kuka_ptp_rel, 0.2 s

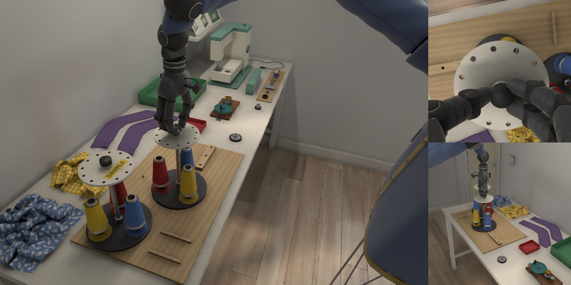R joints 116 7 -108 94 -74 24 86, 736 126 1022, 0 0 -100, -1 100 0, 17, tips 0 -21 176, 15 19 178, -15 19 177. Torso joints 626. Base. Camera 223 684 1503, 45 -67 -58, -81 -58 4

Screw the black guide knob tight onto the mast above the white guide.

PTP_REL {A1 -1.45, A2 0.37, A3 2.06, A4 -0.26, A5 -2.12, A6 -1.23, A7 20.55}
GRIP(2.9)
